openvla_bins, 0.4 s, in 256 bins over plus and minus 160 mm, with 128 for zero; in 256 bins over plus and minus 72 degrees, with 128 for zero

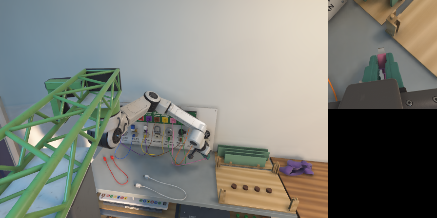R 272 302 1280, 41 61 67, 68 29 -68, 15. Base. Camera 930, 0 -91 -42

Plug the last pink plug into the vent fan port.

134 111 160 140 88 101 0 128 128 128
